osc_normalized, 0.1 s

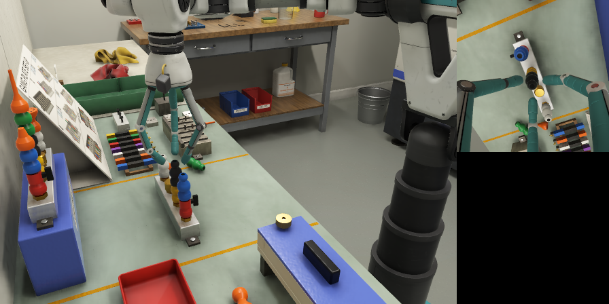R 559 -181 150, 2 0 -100, 54 -84 1, 36, tips 0 -24 200, 21 12 200, -21 12 200. Base. Camera 796 452 510, -44 -77 -47, -87 50 -1

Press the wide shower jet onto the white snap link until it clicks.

[0.002, 0.119, 0.005, -0.012, 0.037, 0.030, 0.59, 0.000, 0.000, 0.000, 0.000, 0.000, 0.000, 0.000, 0.000, 0.000, 0.000, 0.000, 0.000]
